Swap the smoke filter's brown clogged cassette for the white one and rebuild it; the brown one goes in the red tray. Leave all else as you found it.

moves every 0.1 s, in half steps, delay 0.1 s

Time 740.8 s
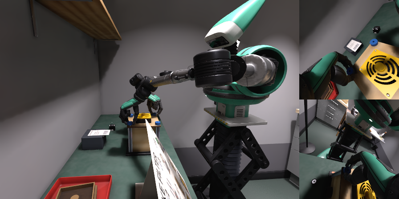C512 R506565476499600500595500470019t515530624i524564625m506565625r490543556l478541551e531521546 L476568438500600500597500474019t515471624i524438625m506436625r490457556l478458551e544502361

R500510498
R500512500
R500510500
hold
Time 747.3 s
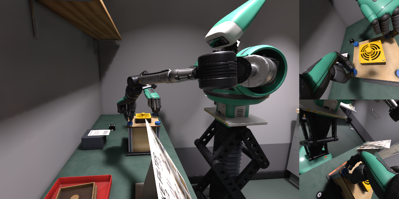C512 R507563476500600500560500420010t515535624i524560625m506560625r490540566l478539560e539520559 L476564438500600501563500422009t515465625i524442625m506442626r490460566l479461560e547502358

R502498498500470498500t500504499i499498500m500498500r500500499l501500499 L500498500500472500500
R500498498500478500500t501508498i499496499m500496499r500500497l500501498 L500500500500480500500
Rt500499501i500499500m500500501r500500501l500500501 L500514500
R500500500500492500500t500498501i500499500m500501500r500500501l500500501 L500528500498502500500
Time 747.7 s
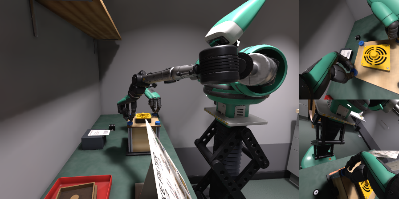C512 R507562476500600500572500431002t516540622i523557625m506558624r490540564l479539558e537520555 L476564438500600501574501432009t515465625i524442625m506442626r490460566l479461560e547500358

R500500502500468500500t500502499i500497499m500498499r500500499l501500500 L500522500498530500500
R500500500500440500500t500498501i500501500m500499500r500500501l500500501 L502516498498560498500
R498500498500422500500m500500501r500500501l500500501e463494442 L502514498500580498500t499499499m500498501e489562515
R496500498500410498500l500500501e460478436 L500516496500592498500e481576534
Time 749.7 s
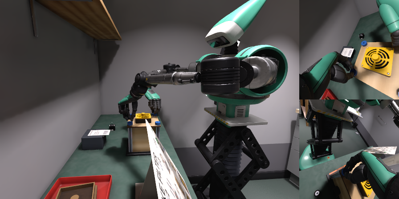C512 R507564476499600500565500424008t514533624i523556625m506556624r490540566l479539560e537507558 L476563438500600501581501441008t515465625i523442626m506442625r490460566l478461559e547506357

R498500500500500500500i501505501m501507504 L498500500500500500500
Ri500502501
Rt501504500i500499500m500508504
Rt500502500i500498499
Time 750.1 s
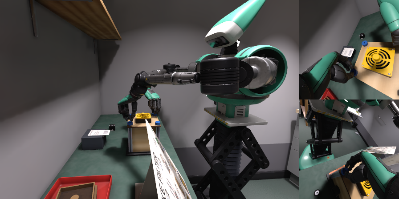C512 R506564476499600499565500424007t515537624i524561626m507558625r490540566l479539560e537507558 L476563438500600501581501441008t515465625i523442626m506442625r490460566l478461559e547506357

Rt500499500
hold
R500512498500494498500t500498500 L498502498500508500500
R502522498502484496500 L498502498498520500500
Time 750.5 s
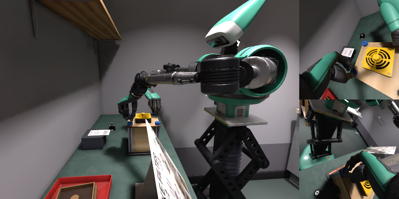C512 R506564476499600499566500425007t515536624i524559625m506557625r490540566l479539560e536507558 L476563438500600501580501440008t515465625i523442626m506442625r490460566l478461559e547507357

R504526498502506496500 L500502500498496498500e498516504
R504528498502552498500i499500500m500504501 L498502500500450498500e497534506
R502528500502588500500t500506499i499498500m500499500r500500499l500500499 L500502502500414500500
R504528502500606498500t501512497i499495499m500496499r500500497l500500497e560496562 L498500502500396500500
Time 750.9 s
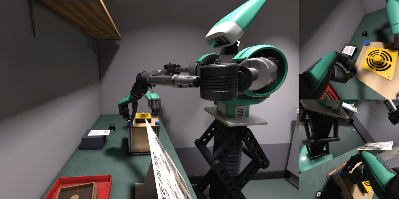C512 R506564475499600501534502406007t515535624i523558625m506557624r490540566l479539559e541507563 L477564438501600500596499472008t515465625i523442626m506442625r490460566l478461559e546511358

R504528502498610498500t501515496i499494498m500494498l501500497e559492554 L496498502500390502500
R504528502498602498500t501514496r500500497e552490545 L494500501498398502500
R504528500498592498500t501511496i499496498r500500497l501501497 L496500502498408500500
R502518496496570498500t502507498i499497499m500501500 L496508500498432500500
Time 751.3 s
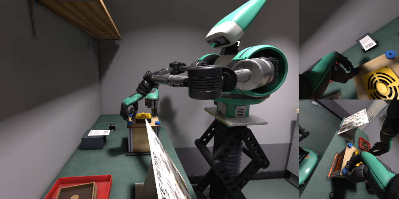C512 R507564476499600501472501404001t513539623i523558625m506551623r490540562l479539556e551504572 L477564438500600501594500534008t515465625i523442626m506442625r490460566l478461559e539512370

R500504496496536498500t503504499i500498499m500502501r500500497l500500498 L494522497498466500500
R500496498498492498500m500502501r500500497l500500498 L496528498498508500500
R502496498500450498500l500500498 L500516498500552500500
R502496498498422498500t500494502i500502501m500505502r499502505l500499506 L502516498500580498500e532496441
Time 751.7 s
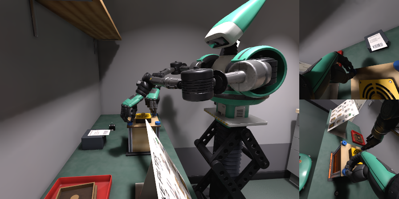C512 R507564476501600501473501404000t516542622i523556624m506553624r490540559l479540553e551504572 L476565438499600500594500534008t515465625i523442626m506443624r490460566l478461559e539514370

R498496498496402498500r500500507e459522466 L500516498498598498500i501499500m500498502e538494435
R496498498496392498500t499494502r500500506 L500516498498608498500t500499499m500497502e540494438
R496502498496394498500r500500502 L500516498500608500500e535500449
R496498498498400498500r500500501 L502516498502600500500m500496503
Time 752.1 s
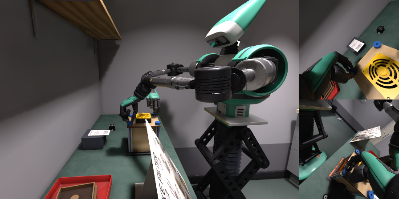C512 R507564476500600500543500410008t515536624i523559625m506558625r490540566l479539560e541508563 L476566438500600499593500462008t516465624i524442625m506444624r490460566l478461559e546512359

R496496500500406498500 L502514496502594498500t499499500
R498498500500410498500 L500514496500590498500
R498500500500410498500e455492429 L500516498500590498500m501495503
R498500500500406500500 L500516498500596500500m501494504
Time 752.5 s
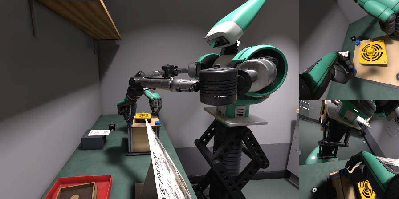C512 R507563476501600500590499456008t515535624i523559625m506558625r490540566l479539560e531509549 L476566438500600499551499414007t516464624i524441626m506444624r490460566l478461559e546514359

R496498500500400500500e463486426 L500516498500602498500i499501500m501493504
R496500500502394500500e467484425 L502516498500608498500
R494498499502390500500e473468427 L502516498500612498500t498500500i499502499m500492504
R496508502502416500500 L502506498500586498500m500491504
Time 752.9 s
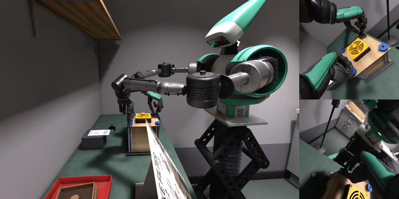C512 R507563475500600499596500529008t515535624i523559625m506558625r490540566l479539560e524505535 L476566438499600500478500403007t515464624i524440626m506444624r490460566l478461559e538517374

R498522502502458500500 L502490498498542498500t499501500i500503499m501491504
R500526502502516500500e502506504 L500486498498484500500m501491504
R498524500502572502500e509510531 L498490500498430500500t501501500i500501500m501496502
R498524500502604502500m500503501e519516556 L496498498500398500500t501500500i500499500m500504498
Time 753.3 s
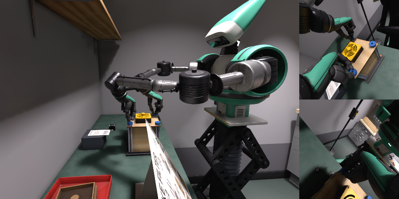C512 R507564476500600500597500525007t514534624i523557624m506556624r490540566l479539560e524504535 L476563438500600499482499402011t514465624i524443625m507435628r490460566l478461559e539516373

R498524500502610502500t501501500i501502502e527518571 L496500500502392500500m499506497
R498524500502604502500t501502500m501504502e535512576 L496496502502396502500
R500524502502598502500i501503502m501504502e537510572 L500500502502404500500
R500526504500594502500i501505502e542508570 L498498502502410500500
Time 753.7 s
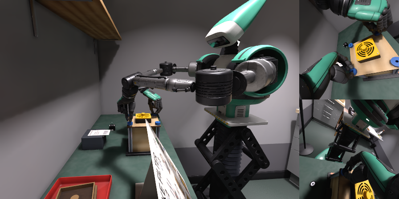C512 R507564475500600501588500453008t514533625i523554624m506557624r490540566l479539560e530505549 L476564438501600499553499415008t515465624i524442625m506441625r490460566l478461559e546512358

R500526504500596502500t502504499i501507502m500504502e549504573 L498500502502408500500i500500501e509504489
R500526504502598500500t503505499i501508503m500501500e555504572 L498500502500404500500
R500526504502604500500t503506499i501509503m500499499e560498568 L496502502500396500500e484514523
R501526506502612500500t504507499i501510504m500498499e562494562 L496498502498390502500
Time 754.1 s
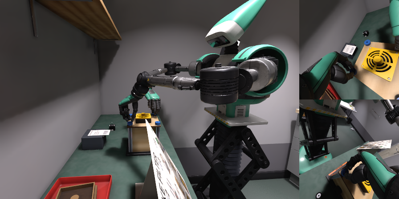C512 R506564475500600500538500407010t513532625i523554624m507560625r490540566l479539560e541504563 L476563438501600500595499469008t515465624i524442626m506441625r490460566l478461559e546512359

R503528506502610500500i502511504e559488556 L498502502498392500500
R503528506502598500500t505508498i502512504 L496496502498404502500
R506528505500586498500t506508498 L498504502498414500500
R506528503500560498500t506509498i503513504 L496498502498440500500
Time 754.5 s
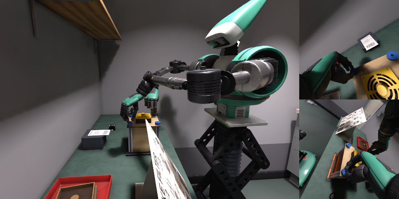C512 R506564475499600499469499405008t513533625i522555624m507558625r490540566l479539560e551501572 L476563438499600501593500538008t515465624i524442626m506441625r490460566l478461559e539514371

R508528501500528498500t506509498i503513504 Le489494527
Rt507509498i504514504 L498500498498494498500
Rt507509498i504515504
R508528499
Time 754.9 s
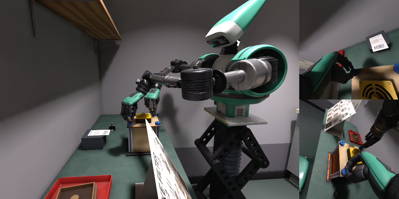C512 R506564476498600498458497409008t513534625i523555625m507559625r490540566l479539560e552500573 L476563438500600500588500548008t515465624i524442626m506441625r490460566l478461559e538514374

Rt507510497i504516503
Rt508510497
Ri504517504 L496502496
Rt508510497
Ri504517504
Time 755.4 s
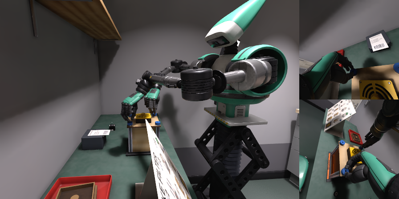C512 R506564476498600498458498409008t514534625i523556624m507559625r490540566l479539560e552500573 L476564438500600500588500548008t515465624i524442626m506441625r490460566l478461559e538514374

Ri504517504
Rt508511497i504518504
R508522497 L496504498
R508508497i504519505 L496518498
R508496497505492494500 L498528498500510500500
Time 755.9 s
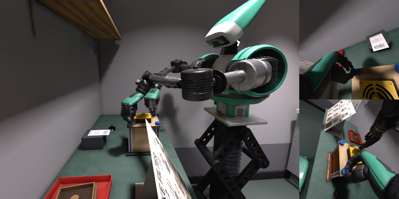C512 R506564476499600498458498409008t515535625i523557625m507560626r490540566l479539560e552500573 L476564438500600500588500548008t515465624i524442626m506441625r490460566l478461559e538514374

R509496495502460496500 L500520498500540500500
R502496496500430498500t496496502i499493499m499495499e479516486 L503518494500568500500
R498498498498410498500t494492502i497487497 L501518494500590498500m501500500e537496433
R496500498498396498500t494492502i497488497m500499500e448526457 L500518496498604498500e541496434
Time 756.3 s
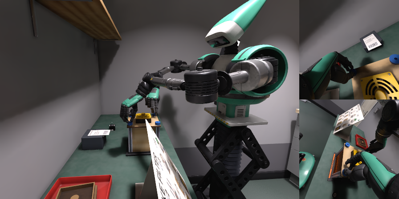C512 R507563476500600500490500400007t519542623i526569629m506558625r490540566l479539560e548502569 L476565438499600501599500517006t518463624i524442626m506442625r490460566l478461559e542514365

R494498497498392498500i498493498m500501500 L500518496500608500500t496503501e535496447
R496500498498398498500i499496499 L501518494500602500500m500499501e526492462
R496498498498406498500m500501500 L499518492500594500500t495504502e514494481
R496498500500410498500 L497518494500590500500t494505502
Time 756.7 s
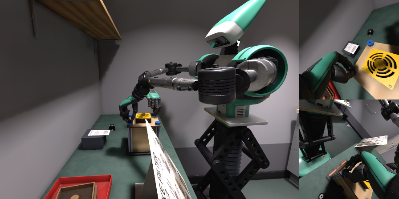C512 R507563476500600500560500420008t515536624i524559626m506558625r490540566l479539560e536506558 L476565438500600500584500445004t518461623i524442626m507443624r490460566l478461559e547511357

R496500500500410498500 L497518494500590500500t494506502
R494500497500408498500e458494430 L497518494500592500500t493507501
R494500497502402500500 L497518494500598500500t493508501m500499501
R494500499502396500500e465486422 L497518494500606500500t492508501m500499501
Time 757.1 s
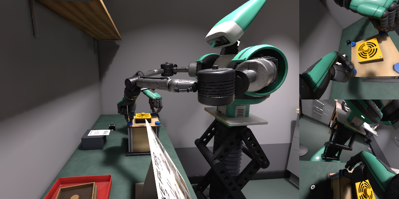C512 R507563476501600499596499473008t515535624i523558626m506558625r490540566l479539560e528505543 L476565438500600499534499406005t517462624i524442626m507442625r490460566l478461559e544516363

R494500499502390500500 L499518494500612498500t493508501
R494504499502402500500 L499514494500600498500t493509501
R496518500502440500500 L500498496500560498500t499503501
R498526500502492500500 L500486496500508500500t504497500i500501499m500497502
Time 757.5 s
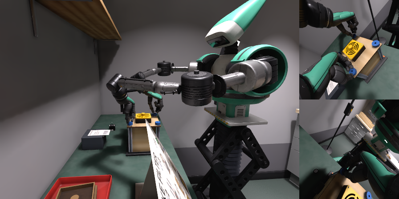C512 R507564475500600500590500543008t515535624i523558626m506558625r490540566l479539560e524505532 L476566438500600500463500407013t510470625i524441626m506443625r490460566l478461559e536516379

R498522500502552502500 L500486496498450500500t505495500e524496442
R500522500502594502500 L498494496498408500500t503496499m500500499e541494407
R498522500502608502500 L498500498500394500500m500501499
R498522500502608502500m500502502 L498500502502394500500
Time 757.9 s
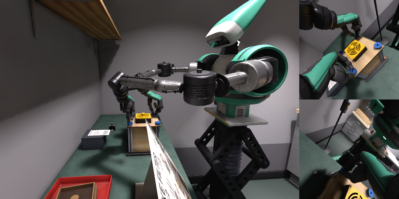C512 R507565475500600500600500504007t515534624i523557625m506557624r490540566l479539560e526507540 L476564437500600498504498400009t515465624i524442625m506441626r490460566l478461559e543515365

R500522500502602500500i501502500e537510574 L498500504502400500500e533470445
R500522502502594500500m501503503e541502572 L498498502502408500500
R500522502502592500500m501504503e545502571 L500500500502410500500e514492481
R502522502502596500500t501503499e551504571 L500500502502408500500e506532499
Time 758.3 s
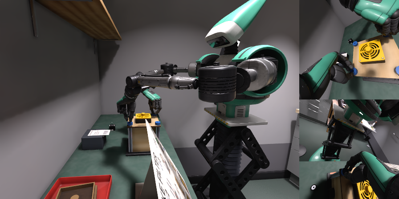C512 R507564475500600500579500438009t514533625i524558625m506556624r490540566l479539560e534507555 L476564437501600499567499426008t515465624i524442625m506441625r490460566l478461559e547510357

R502524504500600500500m500505503e558498570 L498502502500404500500
R502524504500606500500t502505499m500506504 L496500502498396500500
R504524504500610498500i499499500m500507504 L496498502498390502500
R504524504500604498500t503506500m501508505 L496498502498398502500
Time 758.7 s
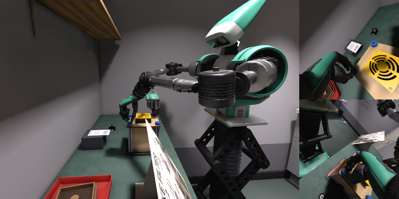C512 R506564475499600500518501402010t513532624i524559625m506556623r490540566l479539560e546505568 L476564437501600500599499488008t515465624i524442625m506441625r490460566l478461559e544515363

R506524505500592498500t503506499 L498500502498408500500
R506518503500576496500t504506499m501508505e524492518 L498506500498424498500
R506504501498544496500t504506499m501508505e513488509 L500520500498456498500
R508494499500506496500t505506499m501508506 L500530500498496500500
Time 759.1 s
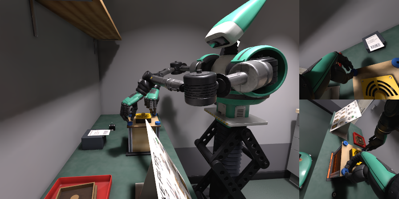C512 R506564476499600500459500409009t513534625i523558625m506558625r490540566l479539560e552502573 L476565438500600501588500548008t515465624i524442625m506441625r490460566l478461559e538517374

R508494499500462496500t505506499 L500522498498538500500
R504498496500432496500t501501500 L502520496498570498500
R496502496498410498500t498497500e464528472 L501518494498590498500t501501501
R494504495498396498500 L498518496500604498500t499503501
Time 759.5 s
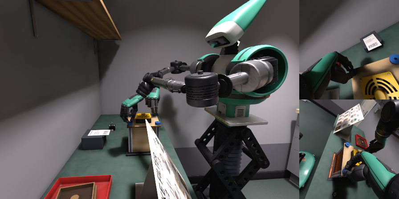C512 R508563476500600501490501401007t517539624i523558625m507563629r490540566l479539560e548504570 L476565438499600500599501516005t517462623i524442625m506442625r490460566l478461559e543517365

R496500498496392496500t498497500m499496497 L498518496500608498500
R496498498498396496500m499494496 L499518494498604498500t496505502e526496464
R496498500498402498500 L499518494500600500500t495506502e514498481
R496500500500406498500 L499518494500596500500t494507502
